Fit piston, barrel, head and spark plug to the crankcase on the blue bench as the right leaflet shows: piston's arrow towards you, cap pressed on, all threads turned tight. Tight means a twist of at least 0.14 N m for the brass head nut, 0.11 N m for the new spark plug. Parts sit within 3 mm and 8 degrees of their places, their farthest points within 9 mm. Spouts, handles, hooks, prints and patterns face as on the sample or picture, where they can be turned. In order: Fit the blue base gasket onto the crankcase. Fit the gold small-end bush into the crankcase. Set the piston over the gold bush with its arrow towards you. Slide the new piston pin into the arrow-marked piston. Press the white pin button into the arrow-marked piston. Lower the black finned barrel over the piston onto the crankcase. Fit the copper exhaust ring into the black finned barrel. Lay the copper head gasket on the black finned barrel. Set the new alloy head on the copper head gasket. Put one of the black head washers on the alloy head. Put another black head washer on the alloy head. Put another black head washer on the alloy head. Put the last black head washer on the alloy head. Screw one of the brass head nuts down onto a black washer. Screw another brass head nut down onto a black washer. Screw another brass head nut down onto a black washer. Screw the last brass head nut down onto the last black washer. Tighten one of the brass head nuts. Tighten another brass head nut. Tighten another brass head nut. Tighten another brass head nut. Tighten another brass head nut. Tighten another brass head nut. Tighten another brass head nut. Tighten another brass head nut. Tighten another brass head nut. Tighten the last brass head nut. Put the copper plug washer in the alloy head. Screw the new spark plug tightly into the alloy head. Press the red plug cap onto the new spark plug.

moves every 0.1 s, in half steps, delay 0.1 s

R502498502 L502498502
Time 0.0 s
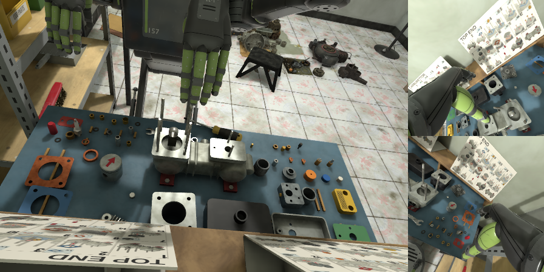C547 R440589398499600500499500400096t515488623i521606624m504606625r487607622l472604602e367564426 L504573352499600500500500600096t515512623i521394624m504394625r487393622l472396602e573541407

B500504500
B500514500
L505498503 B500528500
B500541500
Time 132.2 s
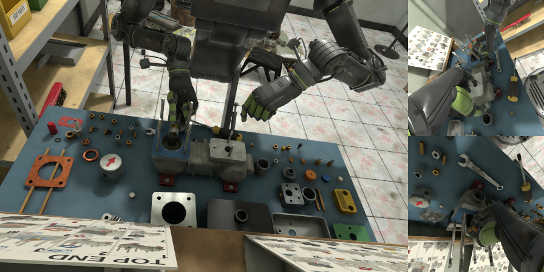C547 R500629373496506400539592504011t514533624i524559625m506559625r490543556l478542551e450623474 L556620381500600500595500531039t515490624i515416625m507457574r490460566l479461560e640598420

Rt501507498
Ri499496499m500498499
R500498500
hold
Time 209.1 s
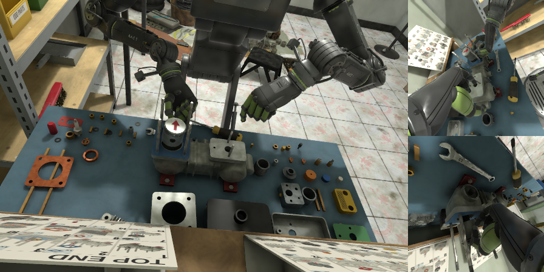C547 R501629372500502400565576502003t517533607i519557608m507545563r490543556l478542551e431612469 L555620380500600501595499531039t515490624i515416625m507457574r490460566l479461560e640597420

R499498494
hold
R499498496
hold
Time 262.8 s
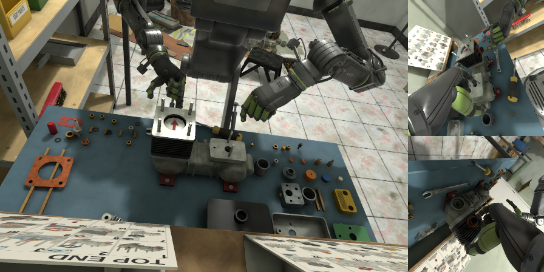C547 R487627392484512402594533489045t515506622i515587623m506544574r490541566l479539560e438600508 L556620381500600501595499531039t515490624i515416625m507457574r490460566l479461560e640598420

R400484471521538463500t501510486i501490487
R402478466521538463500t501511491i501490495
R407470461521538463500t499504499i500498500l500500499
R415464460522538465500t501516495i502486495m500500498r500500498l500500498
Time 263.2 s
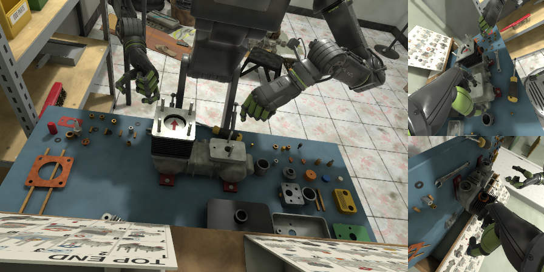C547 R467624387467532411594513469026t517518607i516574608m506544574r490541566l479539560e436599507 L555620381500600501595500531039t515490624i515416625m507457574r490460566l479461560e640598420

R422464458522536465500t500503499i500497499m500499500r500499501l500501500
R428470457521536463500m500500501l500500501
R425482450521538463500t500498500i500500501m500500501r500500501l500500501e490536418
R421494440522538465500t501512496i502487495m500500498r500501498l500500498e484530407
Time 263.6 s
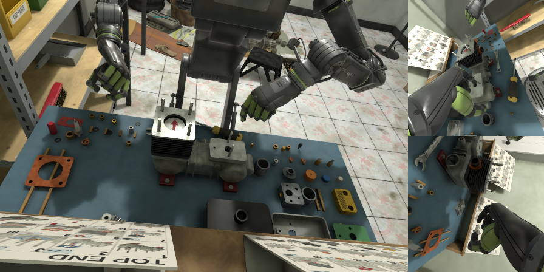C547 R447618377457560432582494443017t517524606i517569607m506543574r490540566l479539560e433608491 L555620381500600501595499531039t515490624i515416625m507457574r490460566l479461560e640598420

R424508437522536465500t501500501i500501501m500500501r499500500l501500500e481520404
R433522438521536463500t500496502m500500501r500500501l500500501
R445536439521536463500r500500501l500500501
R457550439522536465500
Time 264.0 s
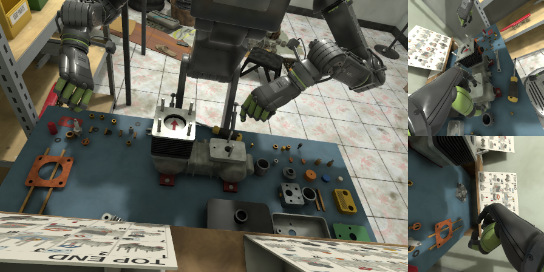C547 R432622364462581456559486421015t517526606i517568608m506543574r490540566l479539560e431611470 L555620380500600501595499531039t515490624i515416625m507457574r490460566l479461560e640598420

R468564439522536465500
R476574440522536465500
R478580439522536465500
R480582441520534466500
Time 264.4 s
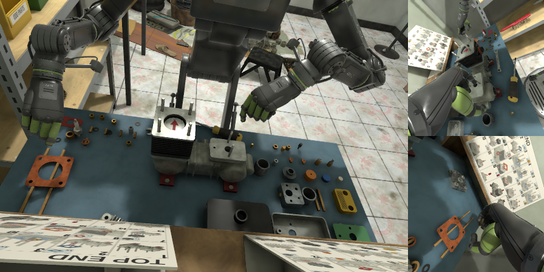C547 R425638350478596481531489406017t517524607i517569608m506543574r490540566l479539560e435614451 L555620380500600501595499531039t515490624i515416625m507457574r490460566l479461560e640598420

R483574446517530470500
R485566456515526475500
R490558469511520482500
R497552482504512491500
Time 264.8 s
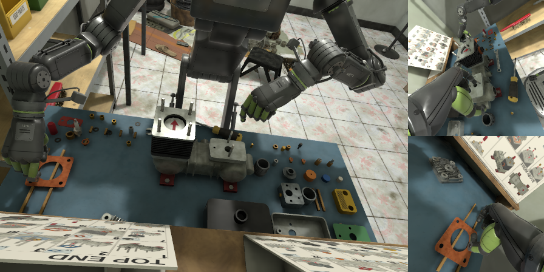C547 R422653339499600498508498400017t517524607i517569608m506543574r490540566l479539560e440612435 L555620380500600501595499531039t515490624i515416625m507457574r490460566l479461560e640598420

R499532496502506498500
hold
R502498502
hold
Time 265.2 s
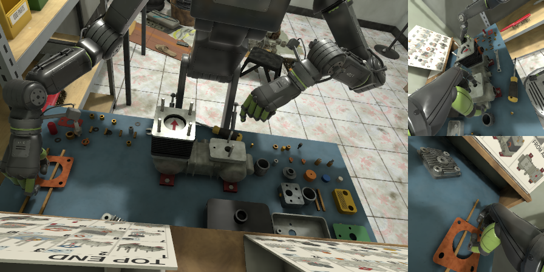C547 R422659338502600499504499400017t517524607i517569608m506543574r490540566l479539560e442613434 L555620380500600501595499531039t515490624i515416625m507457574r490460566l479461560e640598420

hold
hold
R500516502
R499530504
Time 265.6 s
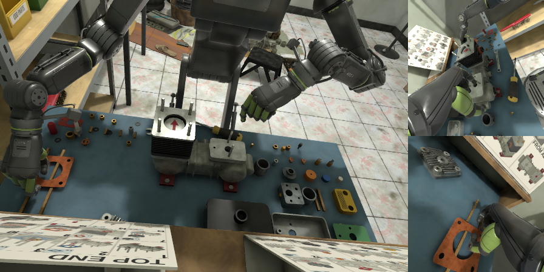C547 R422661338501600499504499400017t517524607i517569608m506543574r490540566l479539560e442613434 L555620380500600501595499531039t515490624i515416625m507457574r490460566l479461560e640598420

R501522504500498500500
hold
hold
hold
hold
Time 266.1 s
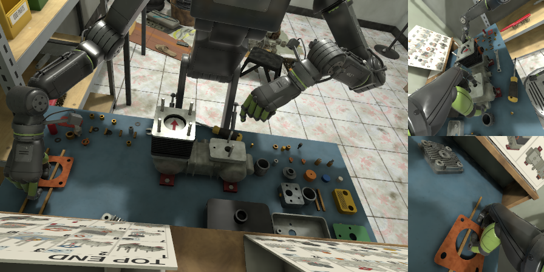C547 R422664338501600499505499400017t517524607i517569608m506543574r490540566l479539560e442613433 L555620380500600501595499531039t515490624i515416625m507457574r490460566l479461560e640598420

hold
R500496502
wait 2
Rt500505500i500495500
hold
Ri501495500
Ri501495500
Rt501501500i501495500
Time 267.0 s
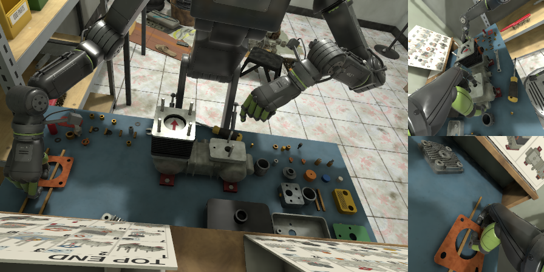C547 R422664338501600499505499400010t517529607i518564608m506543574r490540566l479539560e442613433 L555620380500600501595499531039t515490624i515416625m507457574r490460566l479461560e640598420

Rt500502500i500495500
Rt500503500i499500500
Rt500501499i500498499m500500499
Rt500503498i501496498m500500497r500500497l500500497
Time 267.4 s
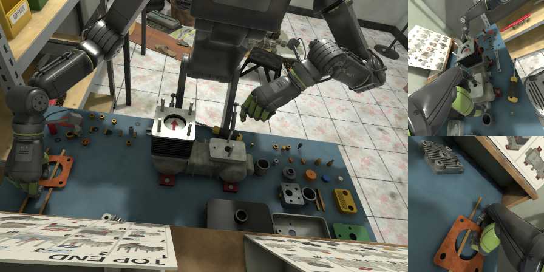C547 R422664338501600499505499400007t517530607i518561609m506543574r490540566l479539560e442613433 L555620380500600501595499531039t515490624i515416625m507457574r490460566l479461560e640598420

Ri501495497l501500497
R500496502t501504498i501495498m500500497r500500497
R500490502t500503499m500500497r500500497l501501498
R500482502m500500497r500500497l500500498
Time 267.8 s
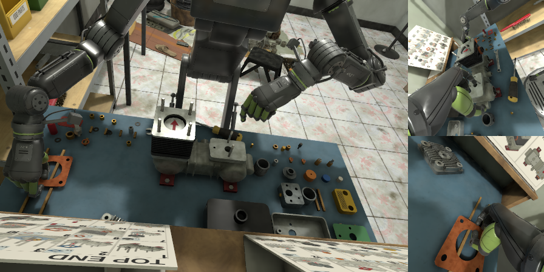C547 R422663338501600499505499400004t518532606i518559607m506543571r490540563l479539557e442613433 L555620380500600501595499531039t515490624i515416625m507457574r490460566l479461560e640598420

R502470502m500500497r500500497l500500498
R502464502t500501499i500498499m500500497r500501498l500501498
R502474502
Rm500501500l500501500
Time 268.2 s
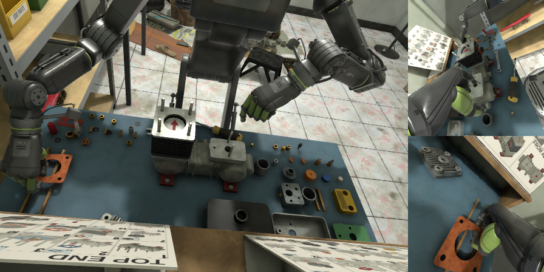C547 R422659338501600499505499400004t518532607i518559607m506543567r490540560l479540554e441612434 L555620380500600501595499531039t515490624i515416625m507457574r490460566l479461560e640598420

hold
Rt500502498i500498499
R502494502t500503498i501497499m500500499r499501499l500500499
R515476503
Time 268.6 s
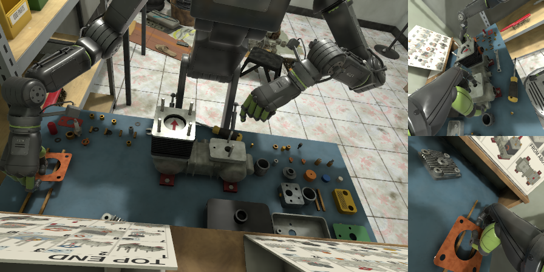C547 R422657338501600499505499400005t518532607i518559607m506544567r490541559l478541554e441612434 L555620380500600501595499531039t515490624i515416625m507457574r490460566l479461560e640598420

R529454504500502502500e509506502
R544434506502502502500i500497499
R554420506504502499500
R556416507504502499500
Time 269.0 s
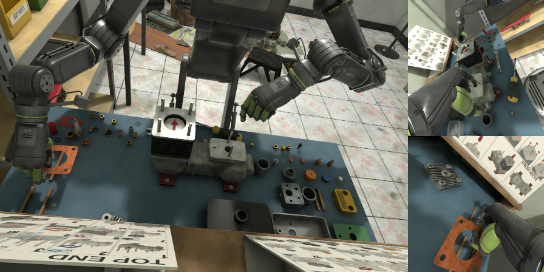C547 R430645339501600501504501400004t518532607i518559607m506544566r490542559l478541553e442613435 L555620380500600501595499531039t515490624i515416625m507457574r490460566l479461560e640597420

R558414507504502499500
R558414507504502501500
R556414507
R556414507504502499500
